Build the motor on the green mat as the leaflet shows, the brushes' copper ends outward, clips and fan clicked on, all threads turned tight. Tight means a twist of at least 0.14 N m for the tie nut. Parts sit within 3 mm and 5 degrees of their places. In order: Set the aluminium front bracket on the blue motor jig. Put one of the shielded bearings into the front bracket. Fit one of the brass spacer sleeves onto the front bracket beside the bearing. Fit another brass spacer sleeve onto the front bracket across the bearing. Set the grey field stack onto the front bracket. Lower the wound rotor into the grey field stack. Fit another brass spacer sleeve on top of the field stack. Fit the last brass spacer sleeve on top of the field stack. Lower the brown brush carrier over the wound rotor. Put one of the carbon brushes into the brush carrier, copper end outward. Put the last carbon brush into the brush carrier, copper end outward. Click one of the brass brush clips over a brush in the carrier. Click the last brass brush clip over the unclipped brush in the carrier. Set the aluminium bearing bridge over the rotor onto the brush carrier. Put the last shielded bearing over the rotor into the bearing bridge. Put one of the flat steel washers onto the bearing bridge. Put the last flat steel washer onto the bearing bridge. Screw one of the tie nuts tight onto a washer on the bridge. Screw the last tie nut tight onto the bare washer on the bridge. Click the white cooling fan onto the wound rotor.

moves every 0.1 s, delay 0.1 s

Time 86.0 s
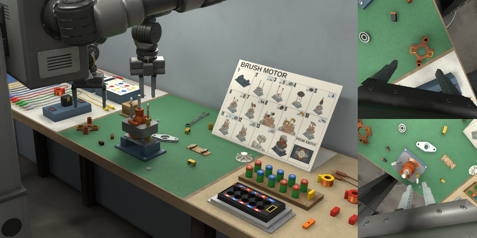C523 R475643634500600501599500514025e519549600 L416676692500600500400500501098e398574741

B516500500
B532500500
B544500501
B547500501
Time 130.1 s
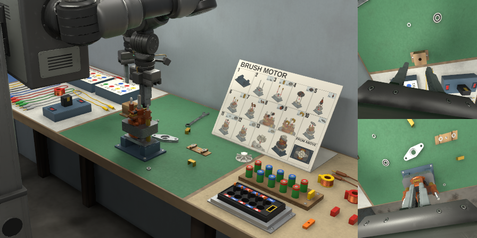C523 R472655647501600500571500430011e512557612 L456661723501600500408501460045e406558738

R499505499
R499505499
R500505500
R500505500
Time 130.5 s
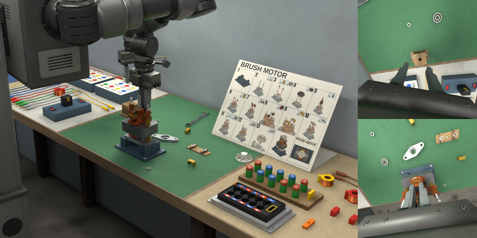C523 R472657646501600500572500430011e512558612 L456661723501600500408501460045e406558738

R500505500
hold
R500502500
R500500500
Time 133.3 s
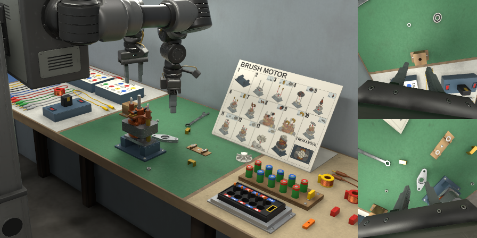C523 R497669667500600499504499400038e510570614 L456661723501600500408501460045e406558738

R530536525500526499500
R522535519501519499500
R515530513501513499500
R508520507501507499500
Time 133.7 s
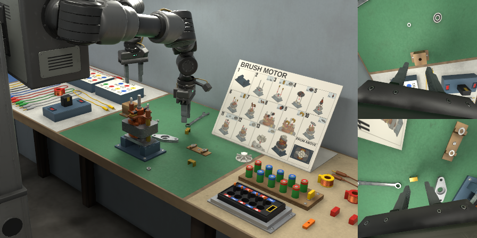C523 R508683676500600499472499404038e499583623 L456661723501600500408501460045e406558738

R503511504
hold
hold
R500500500500500500500
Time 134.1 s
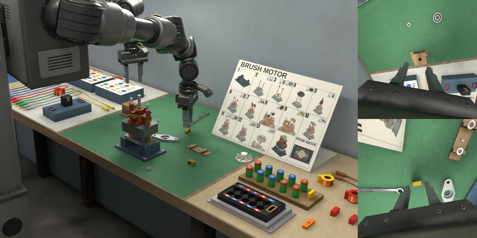C523 R510687677501600500468500405038e492589626 L456660723501600500408501460045e406558738

hold
hold
R500503499500502500500
R501506499500503500500
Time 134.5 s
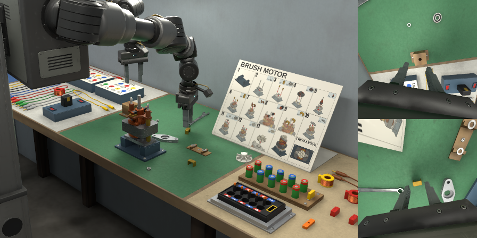C523 R510687678500600500468500405038e492589626 L456661723501600500408501460045e406558738

R501512500
R501516500500501500500
R499517500
R500513500
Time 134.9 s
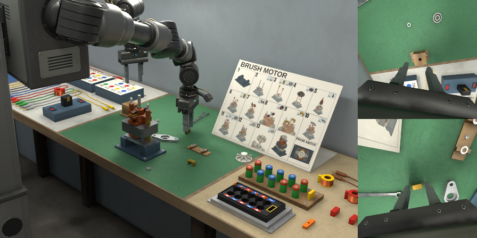C523 R510692677500600500465500406038e488593628 L456661723501600500408501460045e406558738

R500507500
hold
R500500500
R500500500500500500480
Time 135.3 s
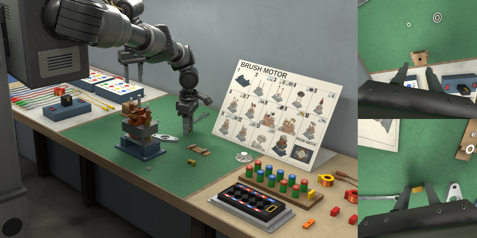C523 R510695677500600500465500406038e483597629 L456661723501600500408501460045e406558738

hold
hold
hold
hold
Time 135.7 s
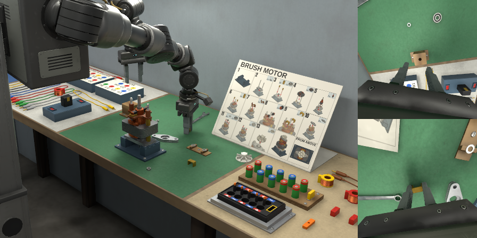C523 R510695678500600500465500406025e482597629 L456661723501600500408501460045e406558738

hold
hold
R500500500500500500490
hold
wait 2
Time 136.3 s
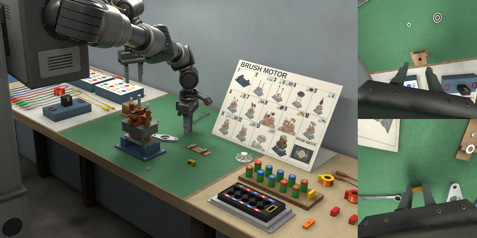C523 R510695678500600500465500406025e482597629 L456661723501600500408501460045e406558738

hold
R500497499e510494497
R499492499e517488495
R499481498500499500500
R496471497500497500500
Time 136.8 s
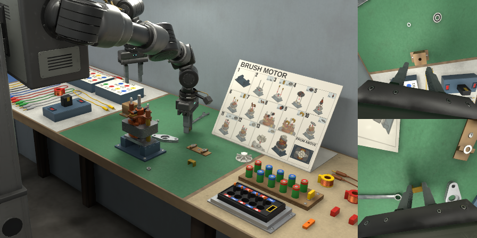C523 R510693677500600500465500406025e486595628 L456661723501600500408501460045e406558738

R492461493500493500500
R486457489500488500500
R480458484500483500500
R474461479500478501500
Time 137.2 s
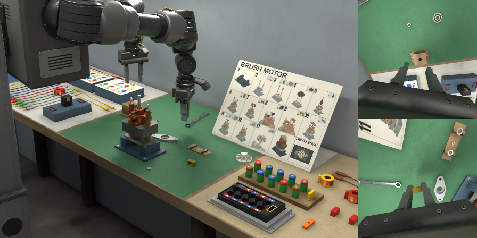C523 R507680675501600500474500404025e500582621 L456661723501600500408501460045e406558738

R470465474499474501500
R466466472499470501500
R464468470499468500500
R463468470499468500500
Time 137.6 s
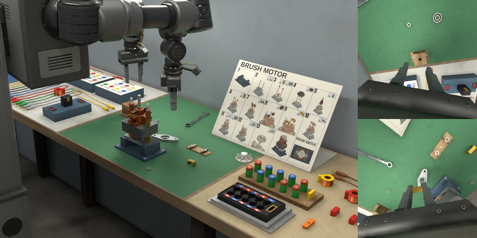C523 R494664665501600501512501401025e511570613 L456661723501600500408501460045e406558738

R463469468499468500500e507471492
R464472470499469501500
R467481472499471501500
R471492476498474501500
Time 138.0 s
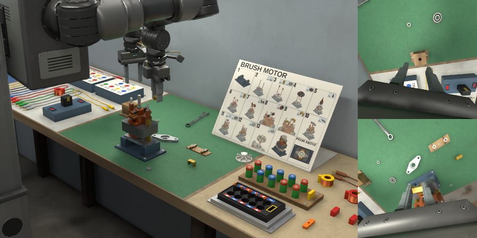C523 R480652653501600502552501415025e514559609 L456661723501600500408501460045e406559738

R477505481498480501500
R485512488499487500500
R492512494500494500500
R497508497
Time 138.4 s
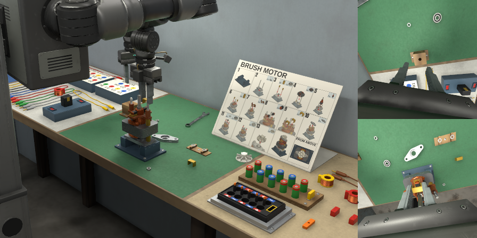C523 R473653647501600501571500429025e513559610 L456660723501600500408501460045e406558738

hold
R500501499500500500500
hold
hold
hold
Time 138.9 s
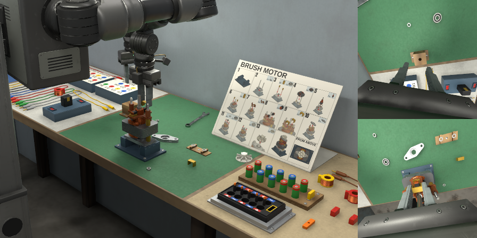C523 R472655646501600501572500431025e513561611 L456661723501600500408501460045e406558738

hold
R500501500
R500503500
R500504500
R500505501
R500505501
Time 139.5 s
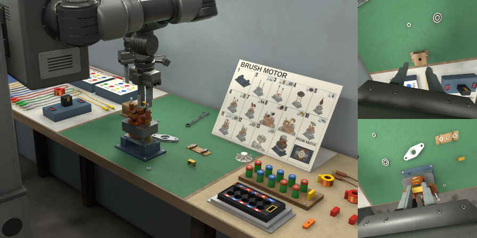C523 R472656646501600501572500431025e513561611 L456661723501600500408501460045e406558738

R500506500
R500505500
R500505500
R500505500
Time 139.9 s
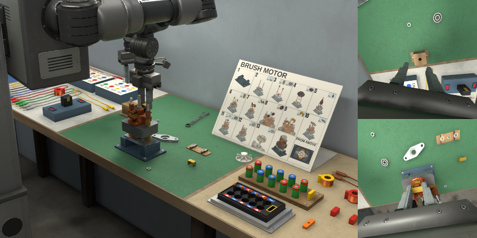C523 R472658647501600501572500431025e513563611 L456661723501600500408501460045e406558738

R500506500
R500505500
R500507500
R500508499
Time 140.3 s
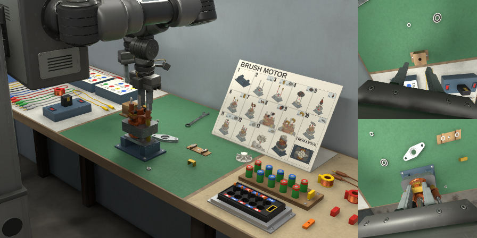C523 R472660647501600501572500431025e513564611 L456660723501600500408501460045e406558738

R500510499
R500512499
R500513500
R500514500
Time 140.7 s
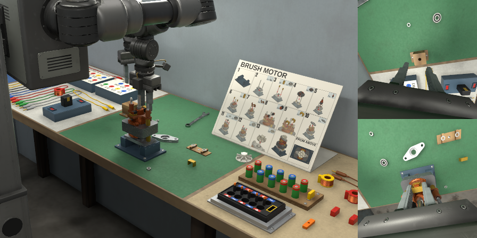C523 R472660647501600501572500431025e513565611 L455660723501600500408501460045e406558738

R500515500
hold
R502501502
R501501501
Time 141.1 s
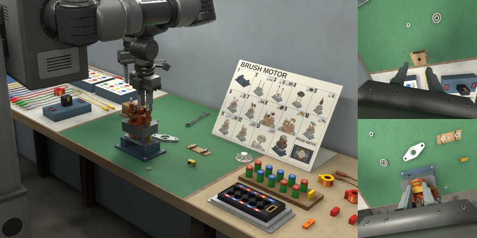C523 R472660647501600501572500431025e513565611 L455660723501600501408501460045e406559738

hold
hold
hold
L500501500
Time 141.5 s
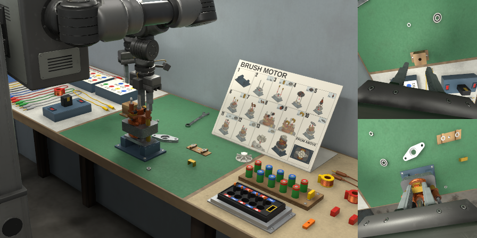C523 R472660647501600501572500431025e513565611 L456660723501600500408501460045e406558738

R500501501500500500510
R500501500
hold
L500500500
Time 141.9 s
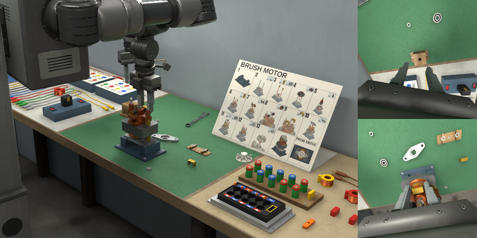C523 R472660647501600501572500431034e513565611 L456661723501600500408501460045e406559738

hold
hold
hold
hold
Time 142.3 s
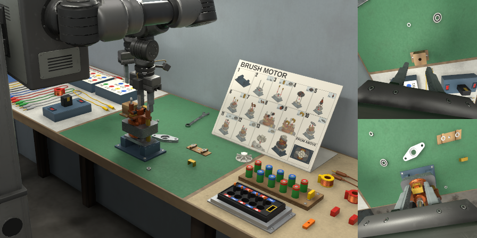C523 R472660647501600501572500431035e513565611 L456661723501600500408501460045e406559738

R500496500
R500491499
R502481498
R505474495500501500503e505475493
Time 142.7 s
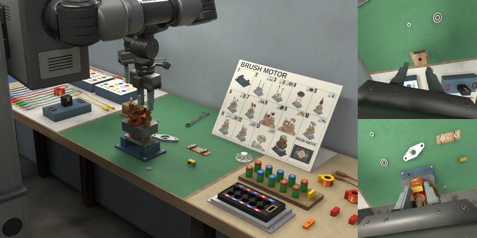C523 R472658646501600500572500431035e513564611 L456661723501600500408501460045e406559738

R512474489e509472486
R520481483e514478478
R529494475e519491469
R536505470
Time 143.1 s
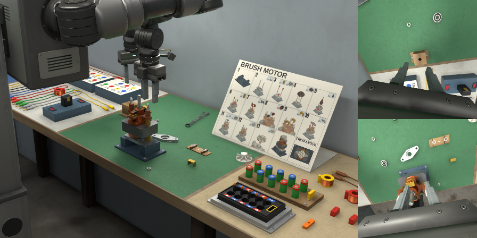C523 R478649642501600501572500430038e517555606 L455661723501600500408501460045e406559738

R541514465500501501500
R543517463
R543523463
R540528465499501500500
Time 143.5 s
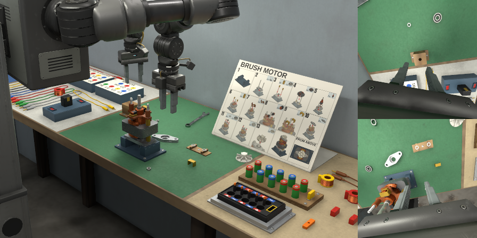C523 R494654628500600501571501430038e526557588 L456661723501600500408501460045e406559738

R536537468e511522461 Le500500500
R532543473
R524548480
R517550485
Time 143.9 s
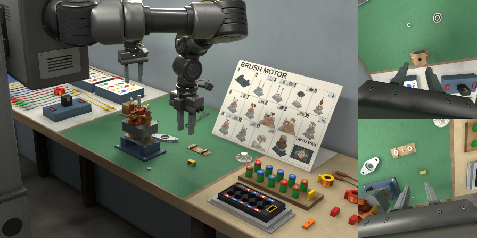C523 R506667617500600500571500429038e531566572 L456661723501600500408501460045e406559738

R509543491
R505534496
R501521499
R500512500
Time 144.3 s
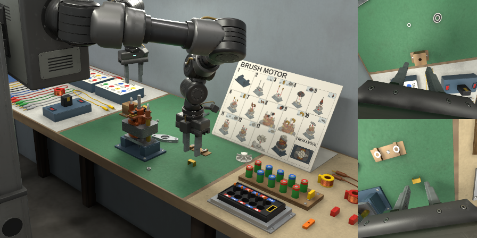C523 R512686613500600500571500429038e531578569 L456661723501600500408501460045e406559738

R500504501
hold
hold
hold
hold
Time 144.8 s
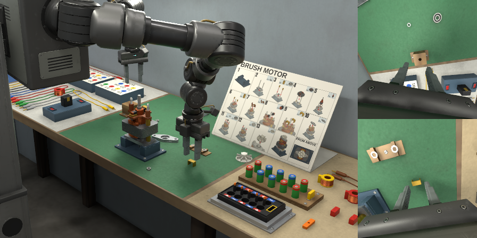C523 R512688613500600500571500429038e530580569 L456661723501600500408501460045e406559738

R500507502
R501514503500499500500
R501519502
R501517501
R500511500e498505503
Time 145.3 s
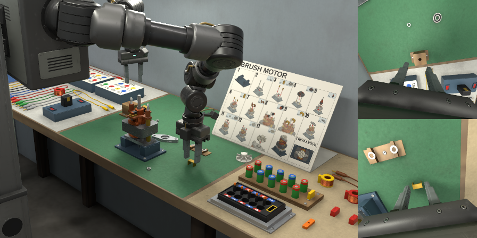C523 R512692614500600500571500430038e530583570 L456661723501600500408501460045e406559738

R500504500
hold
R499500500500500500480
hold
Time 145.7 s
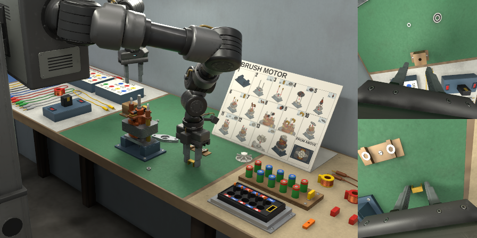C523 R512695614500600500571500430038e529585571 L456661723501600500408501460045e406559738

hold
hold
hold
hold
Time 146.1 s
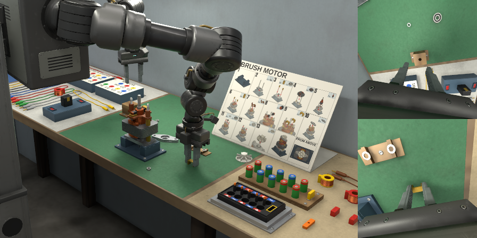C523 R512695614500600500571500430025e529585571 L456661723501600500408501460045e406559738

hold
R500500500500500500490
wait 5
R500496500
R499490500
R499478500
R497467501
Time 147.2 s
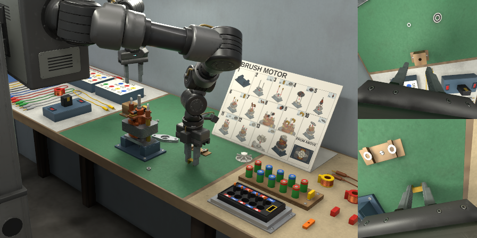C523 R512693614500600500571500430025e529584571 L456661723501600500408501460045e406559738

R493456503
R488450505
R482447508e503463507
R477449510e500462514
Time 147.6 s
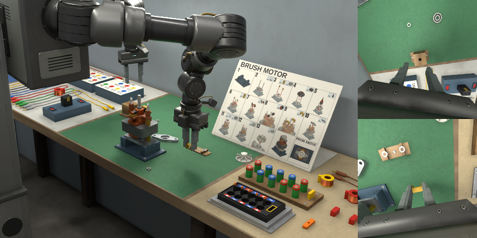C523 R510680615500600500571500430025e531574570 L456661723501600500408501460045e406559738

R471452513
R467454515
R463457517
R462458517
